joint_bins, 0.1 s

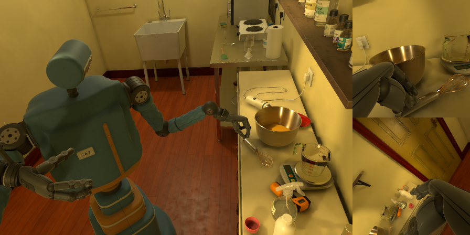R joints 59 36 -13 128 -99 81 -72, 445 -100 427, -10 98 -19, 94 2 -35, 96, tips 17 -13 122, 29 106 124, 6 107 125, -18 107 121. L joints -6 16 55 118 21 -66 36, 354 642 67, 51 1 -86, -33 -92 -21, 0, tips 17 -39 123, 24 -53 125, 6 -51 125, -13 -41 67. Torso joints 346. Camera 1016 -96 885, -72 40 -57, 56 82 -13

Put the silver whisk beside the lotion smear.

128 128 128 128 128 128 128 255 128 128 128 128 128 128 128 128 128 128 128 128 128 128 127 127 128 130 128 25 128 132 128 129 123 128 128 124 128 128 128 128 128
